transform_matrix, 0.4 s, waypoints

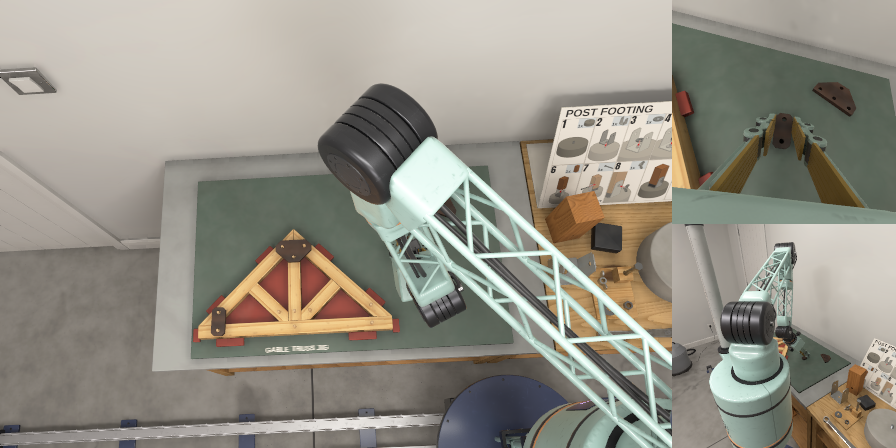R 554 336 45, 58 6 -81, 11 -99 0, 33. Base. Camera 152 489 1408, 33 1 -94, -7 -100 -4
matrix: 0.805 0.113 0.583 0.554 0.092 -0.994 0.065 0.336 0.587 0.001 -0.810 0.045; gripper: 0.033
base: 0.000 0.000 0.000

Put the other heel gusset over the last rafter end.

matrix: 0.805 0.113 0.582 0.554 0.092 -0.994 0.066 0.336 0.586 0.000 -0.811 0.057; gripper: 0.020
